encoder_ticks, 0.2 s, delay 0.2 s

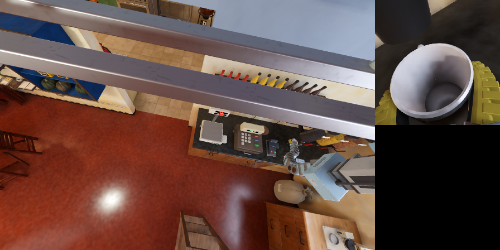R joints 43 3 -23 11 23 -9 -85, 773 114 947, 84 29 -47, 32 -95 0, 76. Torso joints 514. Base. Camera -987 552 2621, 27 30 -91, 86 -50 9
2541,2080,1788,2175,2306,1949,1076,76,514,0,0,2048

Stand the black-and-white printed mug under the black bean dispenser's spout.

2498,2118,1815,2132,2505,1985,983,91,514,0,0,2048
